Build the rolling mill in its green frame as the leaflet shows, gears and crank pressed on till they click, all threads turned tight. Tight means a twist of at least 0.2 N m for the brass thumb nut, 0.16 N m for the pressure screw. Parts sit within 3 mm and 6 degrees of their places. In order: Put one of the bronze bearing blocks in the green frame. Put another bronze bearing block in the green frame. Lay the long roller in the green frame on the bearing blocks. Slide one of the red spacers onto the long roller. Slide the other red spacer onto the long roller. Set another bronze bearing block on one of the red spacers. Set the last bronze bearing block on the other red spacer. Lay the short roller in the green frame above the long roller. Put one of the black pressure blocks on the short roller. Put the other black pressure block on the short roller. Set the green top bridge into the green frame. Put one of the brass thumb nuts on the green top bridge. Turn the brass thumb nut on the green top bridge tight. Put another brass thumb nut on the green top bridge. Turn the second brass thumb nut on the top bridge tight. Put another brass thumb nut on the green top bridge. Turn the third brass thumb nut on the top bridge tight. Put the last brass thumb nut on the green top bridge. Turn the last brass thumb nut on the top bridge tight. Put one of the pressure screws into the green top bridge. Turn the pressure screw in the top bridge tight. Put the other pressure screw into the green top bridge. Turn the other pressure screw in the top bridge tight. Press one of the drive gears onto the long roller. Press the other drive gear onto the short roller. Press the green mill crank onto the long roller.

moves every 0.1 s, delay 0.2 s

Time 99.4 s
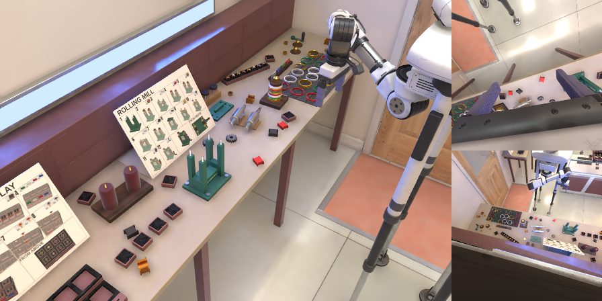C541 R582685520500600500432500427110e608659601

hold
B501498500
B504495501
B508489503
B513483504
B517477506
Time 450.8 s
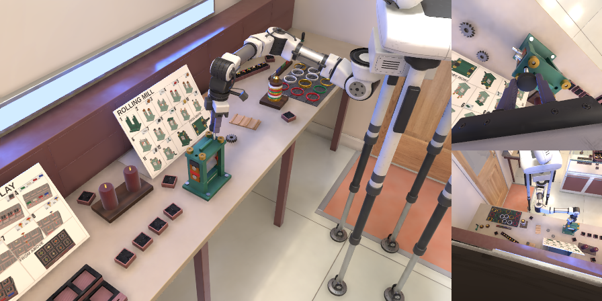C541 R488722528487599496524499403036e546676605

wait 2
R500506501
R499506500
R500506499
hold
R501506499
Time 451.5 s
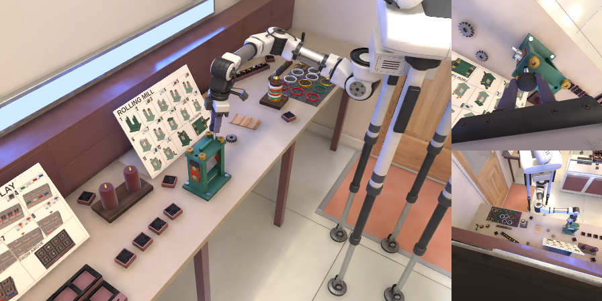C541 R488722529487599495525498403036e546677606

R501506500
R501506501
R500506500
hold
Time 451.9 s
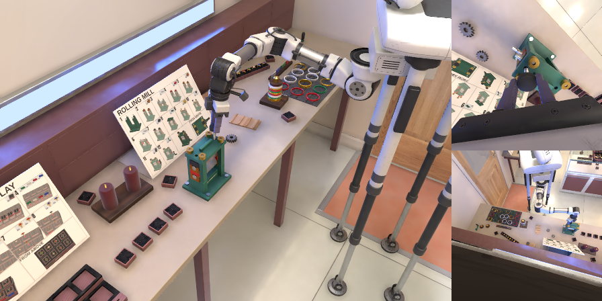C541 R488722528487599495524499403036e546677606

hold
R499499500501500499500
R499493500
R500491499
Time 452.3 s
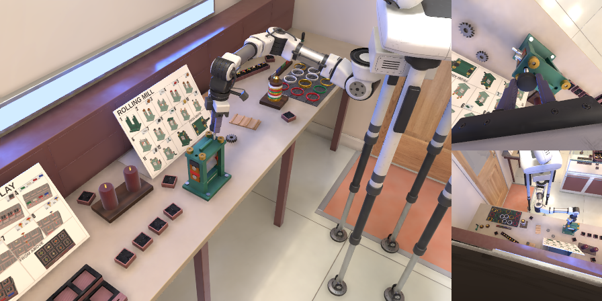C541 R488722529487599495525498403036e546677606

hold
hold
hold
hold
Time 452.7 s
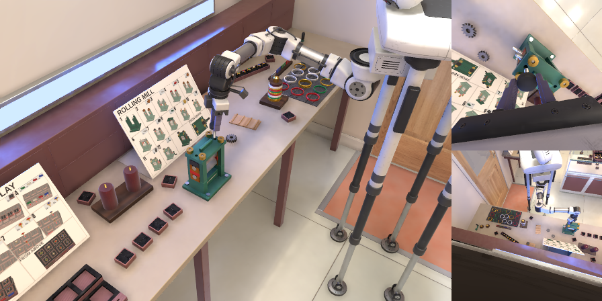C541 R488720528488599496525499403036e546675605

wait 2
R500505501
R500510501501500501500
R500511501
R500507500
R499507500
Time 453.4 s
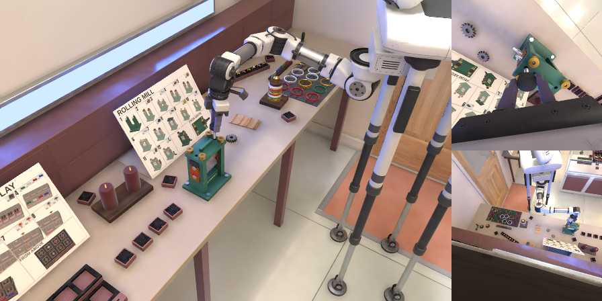C541 R488721529488599496525500403036e546676605

hold
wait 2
R498507501
R498507500
hold
